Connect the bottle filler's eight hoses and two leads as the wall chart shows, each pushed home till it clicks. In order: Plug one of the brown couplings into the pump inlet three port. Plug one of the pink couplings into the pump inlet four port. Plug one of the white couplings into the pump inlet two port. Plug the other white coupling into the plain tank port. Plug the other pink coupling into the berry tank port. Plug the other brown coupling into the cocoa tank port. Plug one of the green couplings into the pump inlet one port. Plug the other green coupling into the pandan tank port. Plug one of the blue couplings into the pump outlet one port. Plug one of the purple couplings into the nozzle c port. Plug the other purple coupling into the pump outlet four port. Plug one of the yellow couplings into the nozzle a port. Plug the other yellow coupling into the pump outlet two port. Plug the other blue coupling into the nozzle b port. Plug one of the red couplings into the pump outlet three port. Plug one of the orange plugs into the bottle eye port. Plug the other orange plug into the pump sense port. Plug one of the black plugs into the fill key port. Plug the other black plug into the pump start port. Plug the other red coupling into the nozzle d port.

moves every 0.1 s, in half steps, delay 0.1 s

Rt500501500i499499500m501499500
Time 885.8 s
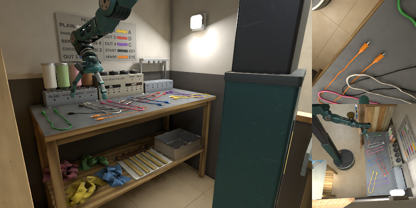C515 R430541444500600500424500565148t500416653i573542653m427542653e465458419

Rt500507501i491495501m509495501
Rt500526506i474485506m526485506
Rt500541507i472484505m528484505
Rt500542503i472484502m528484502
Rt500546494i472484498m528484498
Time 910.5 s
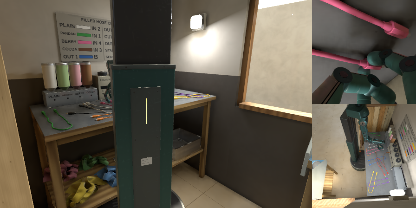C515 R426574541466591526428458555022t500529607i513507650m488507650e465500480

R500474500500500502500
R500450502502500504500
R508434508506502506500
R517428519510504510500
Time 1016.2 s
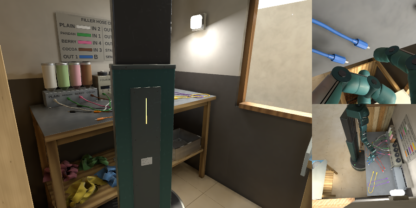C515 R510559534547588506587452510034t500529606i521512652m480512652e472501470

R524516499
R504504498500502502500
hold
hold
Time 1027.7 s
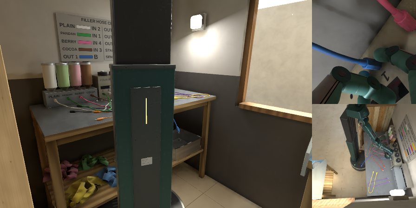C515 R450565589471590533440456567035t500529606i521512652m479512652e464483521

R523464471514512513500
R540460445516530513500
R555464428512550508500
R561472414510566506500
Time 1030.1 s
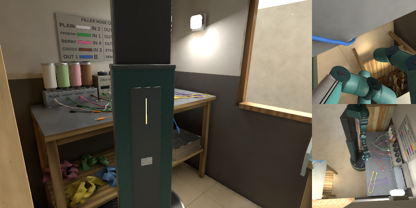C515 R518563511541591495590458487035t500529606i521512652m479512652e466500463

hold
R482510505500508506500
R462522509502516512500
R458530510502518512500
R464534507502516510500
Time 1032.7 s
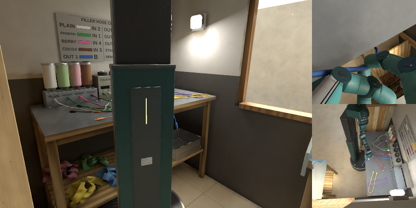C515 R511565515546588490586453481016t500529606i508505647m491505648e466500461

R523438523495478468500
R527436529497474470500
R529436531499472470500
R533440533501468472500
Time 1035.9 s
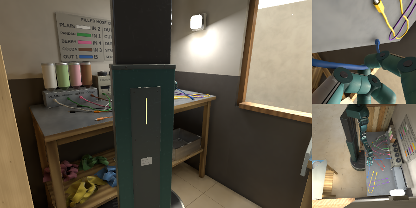C515 R529555541560569540557427538016t500529606i508505647m491505648e471501468

R480546487494500508500
R478546487494500508500
R478546487494498510500
R480544487496498510500
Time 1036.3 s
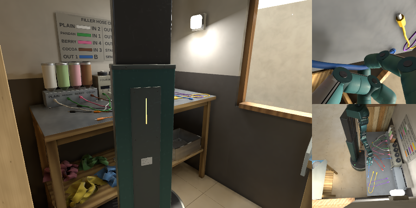C515 R524565538556574537561433542016t500529606i508505647m491505648e470501468

R482542487496500508500
R484536489496500506500
R490520496
hold
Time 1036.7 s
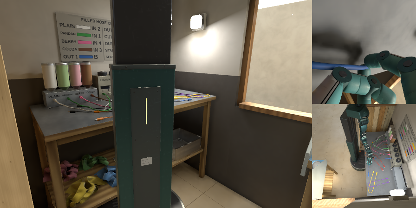C515 R521574536551578535565438544016t500529606i508505647m491505648e471501468

hold
hold
Ri512507505m488507505
hold
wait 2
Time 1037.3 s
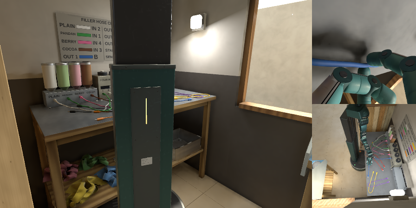C515 R521574536551578535565438544025t500529606i514508650m485509651e471501468

hold
hold
hold
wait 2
R500474500502498498500
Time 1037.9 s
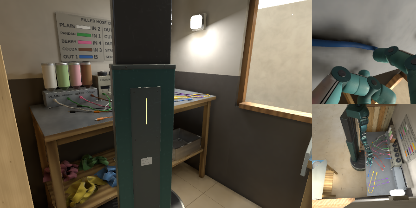C515 R521574536551578535565438544034t500529606i520512652m480512652e471501468

R502448504502494496500
R509436522502478496500
R520438545502458498500
R534448567498438502500
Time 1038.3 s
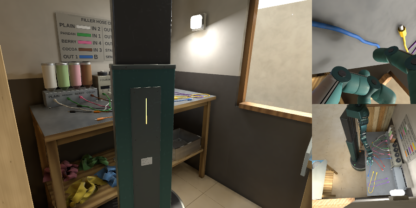C515 R522563540548577542557436551034t500529606i520512652m480512652e470501467

R539464584494426504500
R541472592494422502500
R539474588494424502500
R531476569494438502500
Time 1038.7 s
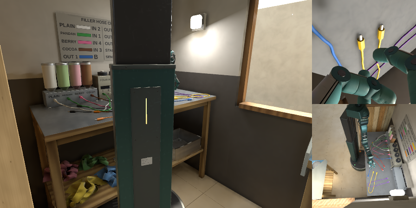C515 R529555558519579558523439575034t500529606i520512652m480512652e481499482

R520482549496456500500
R509490524498476500500
hold
hold
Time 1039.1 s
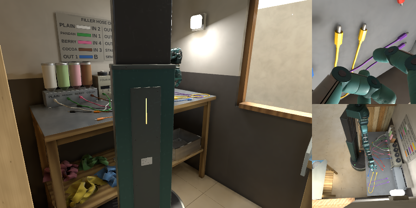C515 R533552567501581559502441581034t500529606i520512652m480512652e491494495

hold
B499500501
B493500508
B481500520
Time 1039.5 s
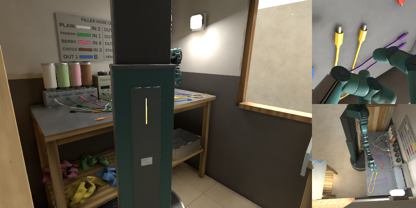C515 R533552567501581559502441581034t500529606i520512652m480512652e492494495

R498500498 B467499536
B455498549
B447497557
R502496494 B441497562
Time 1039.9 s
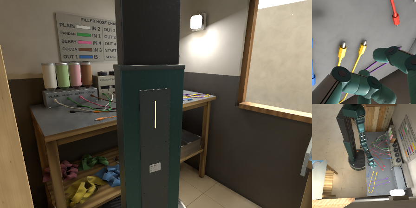C515 R524552558495581559492441580034t500529606i520512652m480512652e492494484

B439496564
B440496563
B445497558
B453498548
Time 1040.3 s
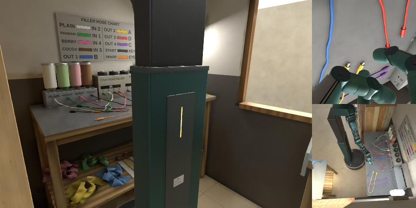C515 R513552541483581557477441577034t500529606i520512652m480512652e495494462

B464498538
B476499525
B489499510
R498504506 B498499497
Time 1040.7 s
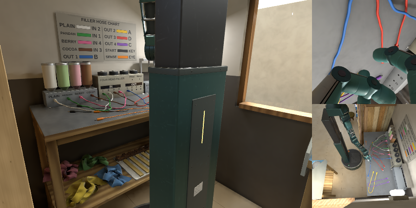C515 R509552530478580555469441574034t500529606i520512652m480512652e500494449

B502499489
B501499480
B500499472
R504498496 B500499464
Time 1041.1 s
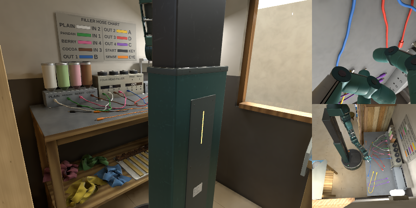C515 R514552531480581555472441576034t500529606i520512652m480512652e501494449

R504498498 B500499457
B499499450
R500500502 B499499443
B500499437
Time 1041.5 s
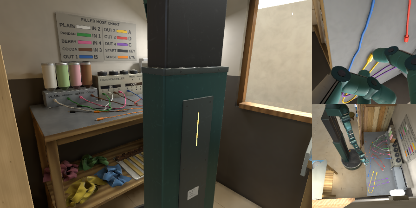C515 R532552528488581558483441579034t500529606i520512652m480512652e508494449

R502500498 B500499432
B500499428
R502500500500502500500 B500499425
R500500500 B500499422
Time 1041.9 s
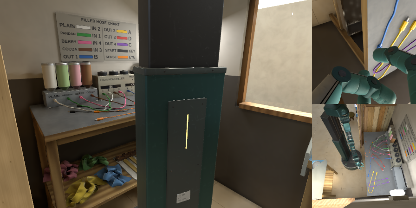C515 R558552520500581559500441581034t500529606i520512652m480512652e517494448

B499499419
B499499418
B499499417
B500499418
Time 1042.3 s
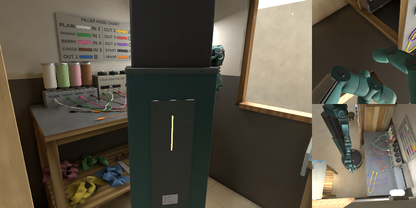C515 R585552503515581557520441578034t500529606i520512652m480512652e528494444

B500499419
R500500500 B499499422
B499499426
B499499429
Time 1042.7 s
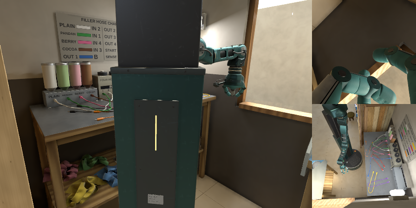C515 R607552481528581552539441571034t500529606i520512652m480512652e537494437

B499499434
B499499440
B499499446
R498500502 B499499453
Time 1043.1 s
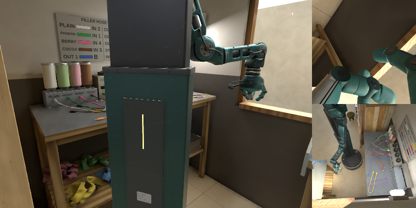C515 R621552460538581545552441562034t500529606i520512652m480512652e543494430

B499499460
B499499467
R500500502 B499499475
B500499484
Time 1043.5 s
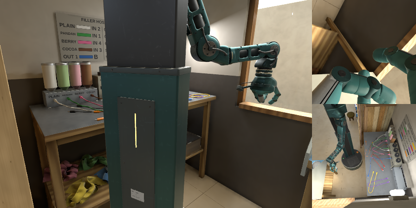C515 R626552446543581541558441556034t500529606i520512652m480512652e546494425

R500500502500498500500 B500499492
hold
B499499499
B499499497
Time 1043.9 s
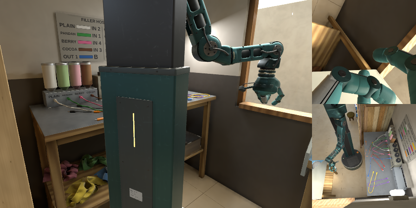C515 R627552444543581540559441555034t500529606i520512652m480512652e547494424

R500498500 B500499495
B500499493
B500499491
B500499489
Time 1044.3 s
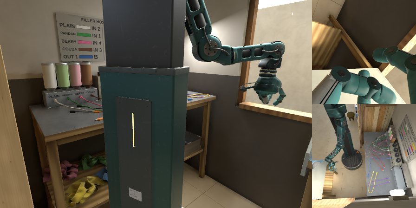C515 R628552442544581539560441554034t500529606i520512652m480512652e547494423

B500499488
B499499488
B499499487
B500499485
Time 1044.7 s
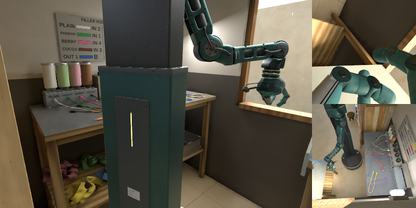C515 R629552438545581538562441552034t500529606i520512652m480512652e548494422

B500499484
B500499484
B499499483
B499499483
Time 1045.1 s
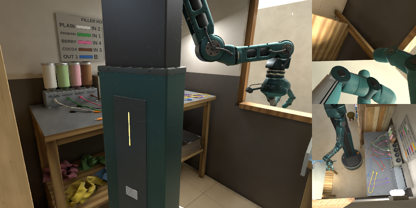C515 R631552432547581536564441549034t500529606i520512652m480512652e549494420

B500499482
B500499482
B500499483
B499499483
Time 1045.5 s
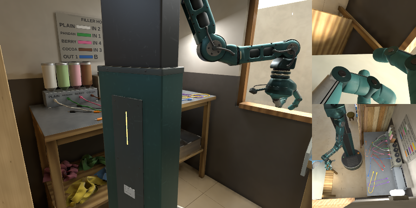C515 R632552425549581533567441545034t500529606i520512652m480512652e550494417

B499499483
B499499484
B500499484
B500499486
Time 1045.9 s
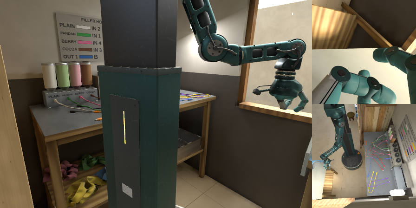C515 R633552418551581530569441542034t500529606i520512652m480512652e551494415

B500499487
B500499489
B500499489
B499499491
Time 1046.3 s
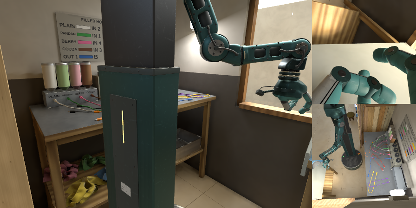C515 R634552414552581528571441539034t500529606i520512652m480512652e551494413

B499499492
B500499493
B500499495
B500499498
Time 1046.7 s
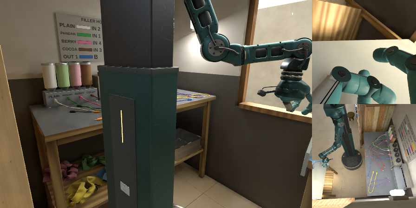C515 R634552410553581527572441537034t500529606i520512652m480512652e551494412

hold
B500499499
B500499498
B500499496
